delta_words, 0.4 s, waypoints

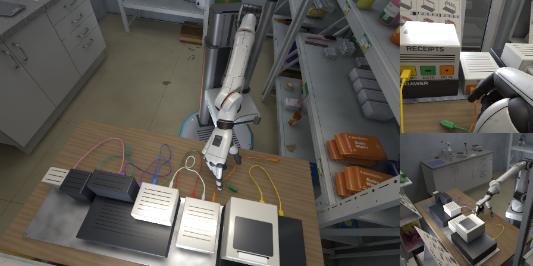R 159 736 314, 36 89 -27, -61 0 -80, 83, tips 21 -4 177, 22 139 178, 8 62 106, -14 57 94, -30 55 84. Base. Camera 810, 5 82 57, 100 -5 0

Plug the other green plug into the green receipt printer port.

R right 0 close 25t500518500i500480500m500500500r500500500l500500500 B500500500
